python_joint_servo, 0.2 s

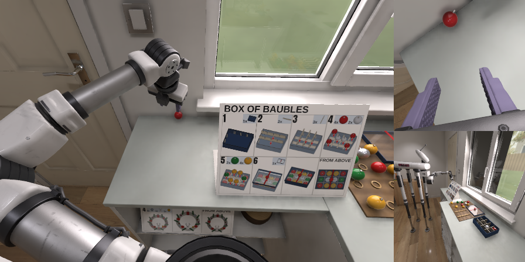R joints -89 103 75 114 92 82 -24, 698 247 192, 39 17 -91, -4 -98 -20, 51. Torso joints 546. Base. Head 16 45. Camera 248 22 560, 68 19 -71, 28 -96 0
arm.servo_j([-1.547, 1.798, 1.317, 1.990, 1.600, 1.432, -0.410])
arm.gripper.move(0.051)
torso.move(0.546)
base.move(0.000, 0.000, 0.000)
head.move(0.279, 0.787)

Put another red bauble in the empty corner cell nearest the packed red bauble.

arm.servo_j([-1.517, 1.733, 1.413, 2.015, 1.811, 1.307, -0.589])
